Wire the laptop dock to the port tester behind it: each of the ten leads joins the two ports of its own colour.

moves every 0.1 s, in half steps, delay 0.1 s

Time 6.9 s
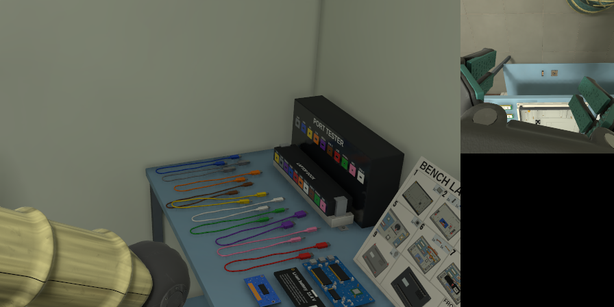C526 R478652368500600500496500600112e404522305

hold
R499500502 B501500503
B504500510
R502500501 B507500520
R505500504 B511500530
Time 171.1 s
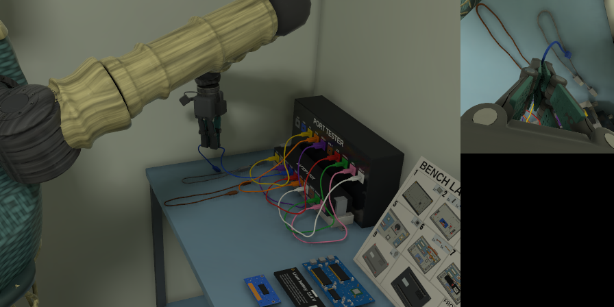C526 R491673622504600496549501587002e525555527

R513456500501504498500
R510466480500506500500
R506476469500506500500
R503486472
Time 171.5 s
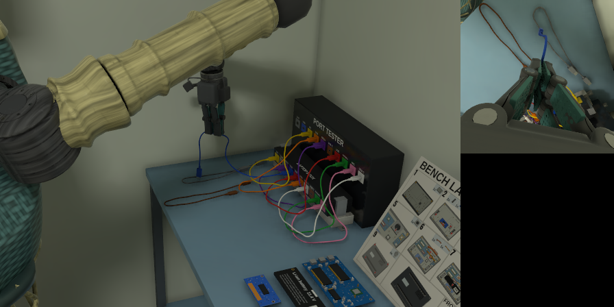C526 R494664622504600497553500585002e525550524

R501494483500502500500
R499498494
hold
hold
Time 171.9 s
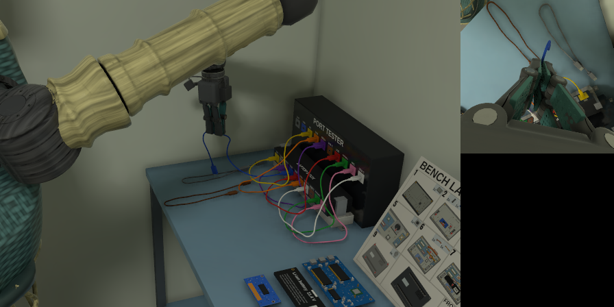C526 R494662618504600497554500584002e527548520

hold
hold
hold
hold
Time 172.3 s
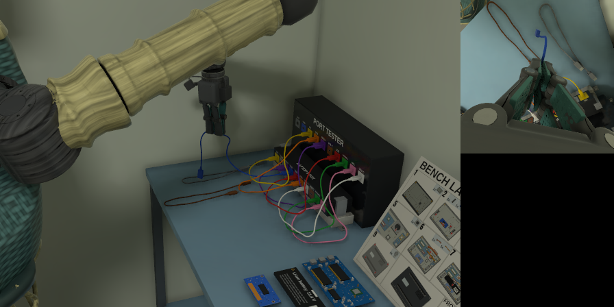C526 R494662618504600497554500584002e527548520

hold
hold
hold
hold
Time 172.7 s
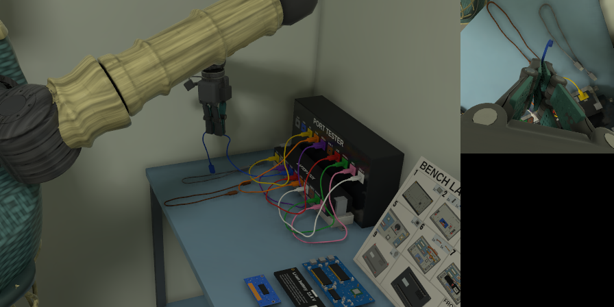C526 R494662618504600497554500584002e527548520

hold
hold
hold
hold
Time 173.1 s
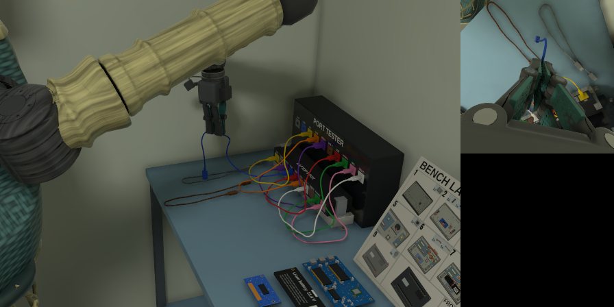C526 R494662618504600497554500584002e527548520

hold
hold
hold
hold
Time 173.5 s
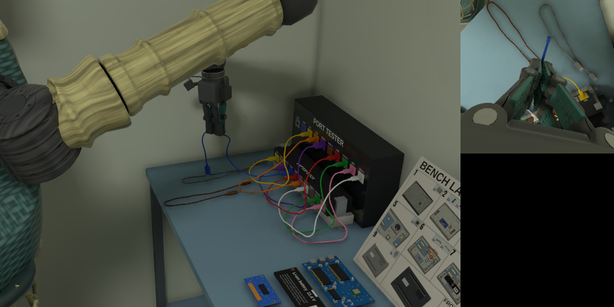C526 R494662618504600497554500584002e527548520

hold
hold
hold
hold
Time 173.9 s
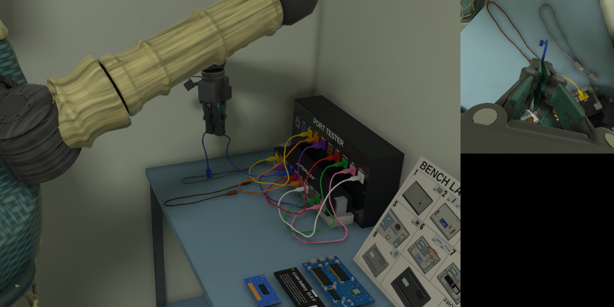C526 R494662618504600497554500584002e527548520

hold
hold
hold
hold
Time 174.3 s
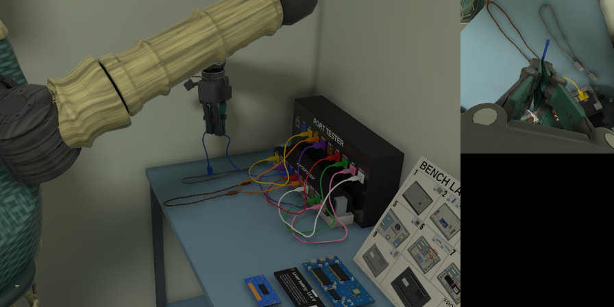C526 R494662618504600497554500584002e527548520

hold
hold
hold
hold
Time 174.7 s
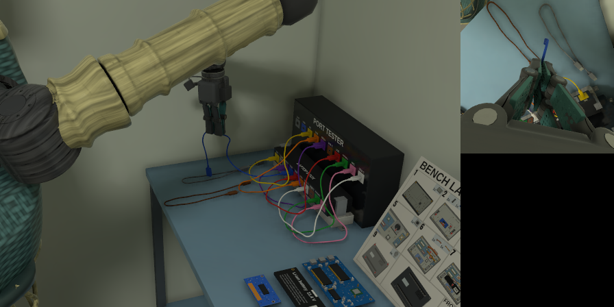C526 R494662618504600497554500584002e527548520

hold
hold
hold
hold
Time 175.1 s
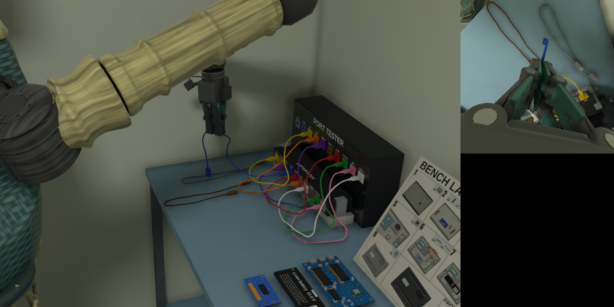C526 R494662618504600497554500584002e527548520

R503500492
R509500484
R514500478
R515500477499500502500
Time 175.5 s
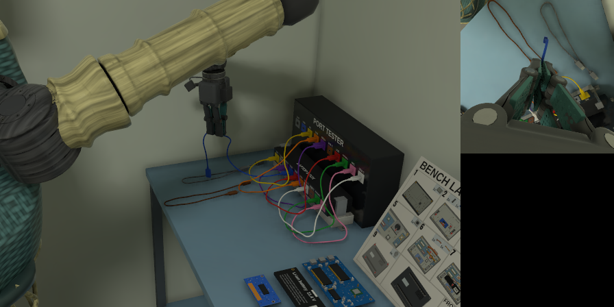C526 R495662617504600497554500584002e527548518

R514500478
R511500479
R510506480
R509510484498498499500
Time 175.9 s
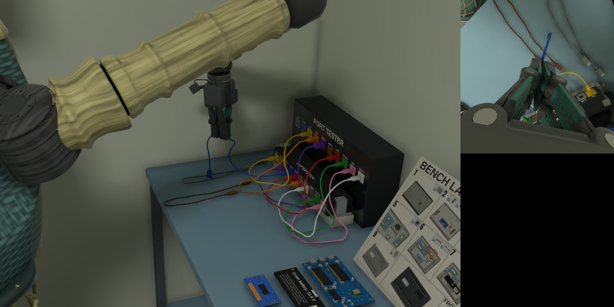C526 R498662612504600497554501584002e530548513

R506516495500496500500
R498522506500494500500
R492522514500492500500
R486516522500492500500
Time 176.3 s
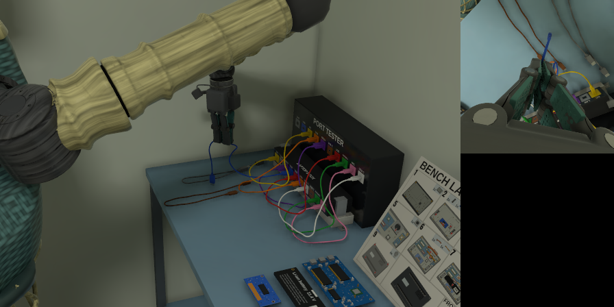C526 R500666610504600497552501586002e531550513

R482516534501490498500
R474520543501488498500
R471526548500486500500
R471528548500486500500
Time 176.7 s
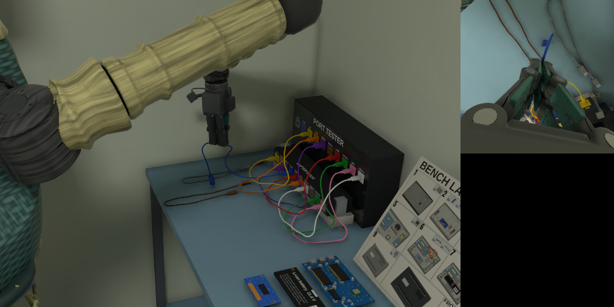C526 R496670617504600497545501589002e528553521

R470530543502488501500
R469534537503490500500
R466542534501490498500
R465548536500490500500
